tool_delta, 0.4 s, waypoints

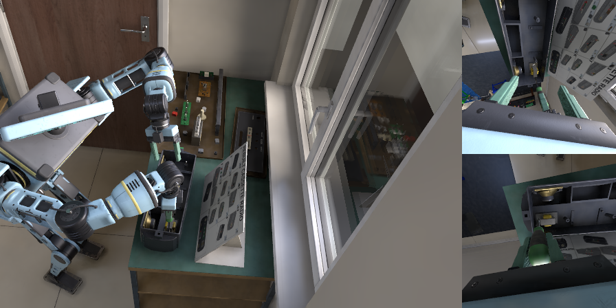R -61 1244 803, 1 100 0, -4 0 100, 29. L -88 1173 993, 24 88 -42, 90 -36 -24, 80. Base. Camera 1461, 10 75 66, 99 -13 0

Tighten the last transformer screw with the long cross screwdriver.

R500500505500499558471 B500500500
